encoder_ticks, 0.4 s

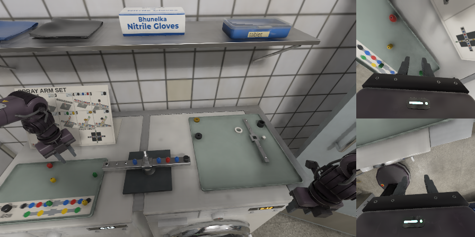R joints 103 81 -124 115 -69 -7 -60, 369 -369 80, 0 0 -100, 4 -100 0, 46. L joints 104 69 -127 77 -68 10 -25, 470 514 91, 0 0 -100, 83 -55 0, 32. Torso joints 811. Base. Camera 142 14 677, 72 8 -69, 11 -99 0
3220,2966,634,3357,1262,1967,1365,46,3232,2828,604,2920,1278,2166,1762,32,811,0,0,2048

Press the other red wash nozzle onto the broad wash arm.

3225,2963,625,3355,1268,1967,1364,46,3123,2792,640,2665,1295,2256,1417,32,812,0,0,2048
